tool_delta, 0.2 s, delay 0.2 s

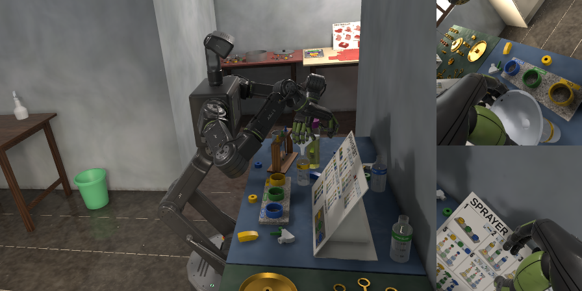R 304 528 1167, 10 99 0, 99 -10 0, 40, tips 15 19 124, 23 74 125, 7 75 125, -10 41 66, -21 39 60. L 276 614 1372, 1 100 4, 60 -4 80, 90, tips 15 11 123, 21 -95 125, 4 -94 125, -13 -90 122, -28 -91 109. Base. Camera 1642, -5 41 91, 99 11 0

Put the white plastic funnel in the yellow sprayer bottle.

R501500500500500500501t500500500i500501499m500500500r500500500l500500500 L499499527500500500485t500486504i500509501m500503500r500501500l500500500 B500500500
